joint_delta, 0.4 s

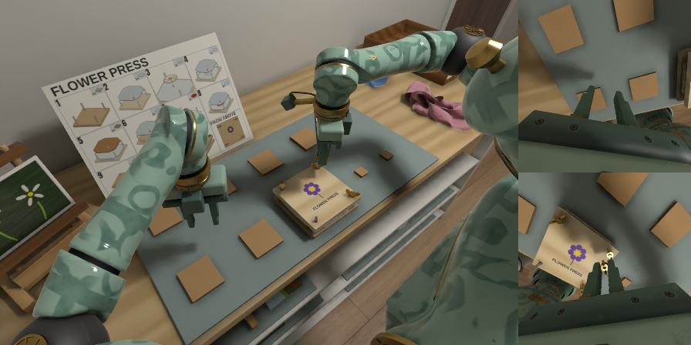R joints 112 31 -89 108 -121 113 -7, 492 -104 100, 0 0 -100, 73 -68 0, 12. L joints 101 43 -75 106 -136 128 -16, 520 197 103, 0 0 -100, -54 -84 0, 36. Torso joints 185. Base. Camera 173 319 595, 55 -41 -73, -63 -78 -3

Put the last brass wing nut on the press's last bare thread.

R496393516567512495523488 L500500501501499501499500 B500500500
